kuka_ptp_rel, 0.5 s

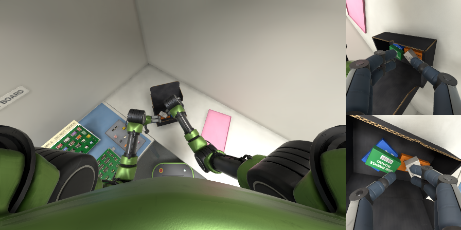R joints -30 10 90 -28 -81 -98, 536 16 98, 8 28 -96, -69 71 15, 25, tips 0 -22 146, 12 20 146, -12 20 146. L joints -8 -13 121 -6 -94 -71, 438 110 142, 32 -58 -75, -1 79 -61, 25, tips 0 21 145, 12 -20 147, -12 -20 147. Torso joints 777. Base. Head 0 63. Camera 96 1 903, 45 0 -89, 0 -100 0

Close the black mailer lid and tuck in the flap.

R: PTP_REL {A1 25.95, A2 12.92, A3 -19.65, A4 32.29, A5 -12.31, A6 -19.43}
R: GRIP(24.4)
L: PTP_REL {A1 -8.90, A2 11.08, A3 1.95, A4 -12.86, A5 2.94, A6 -26.91}
L: GRIP(26.8)
L: SET_thumb({thumb_x 0.0, thumb_y 1.0, thumb_z 0.0})
L: SET_middle({middle_x 0.0, middle_y -1.5, middle_z 0.1})
